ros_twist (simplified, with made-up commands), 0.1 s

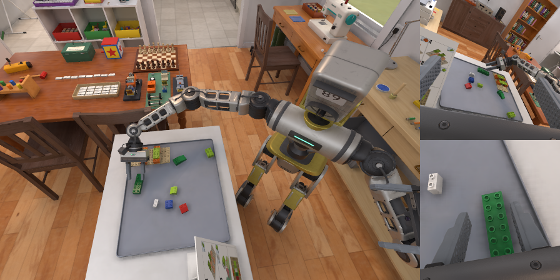R 545 -510 71, 56 44 -71, 61 -79 -1, 48. L 329 213 431, 49 -87 -7, -81 -49 32, 110. Base. Camera 676 -11 869, -49 -36 -79, -61 79 2

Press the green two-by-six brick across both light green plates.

right_twist: {linear: {x: 0.001, y: 0.000, z: -0.015}, angular: {x: 0.00, y: 0.00, z: 0.00}}
right_gripper: {position: 0.048}
left_twist: {linear: {x: 0.000, y: 0.000, z: 0.000}, angular: {x: 0.00, y: 0.00, z: 0.00}}
left_gripper: {position: 0.110}
cmd_vel: {linear: {x: 0.000, y: 0.000}, angular: {z: 0.00}}
